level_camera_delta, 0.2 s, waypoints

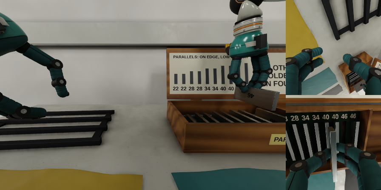R 308 50 343, 17 99 -4, 99 -17 1, 3, tips 0 -10 145, 12 10 146, -12 10 146. L -169 52 204, 40 87 30, 28 -43 86, 39, tips 0 27 145, 12 -28 146, -12 -28 147. Base. Head 0 12. Camera 184, 0 21 98, 100 0 0

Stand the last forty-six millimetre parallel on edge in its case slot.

R529502503499500500497t500530482i500475486m500475486 L489502490489490510502t500501500i500501500m500499500 B500500500 E501500
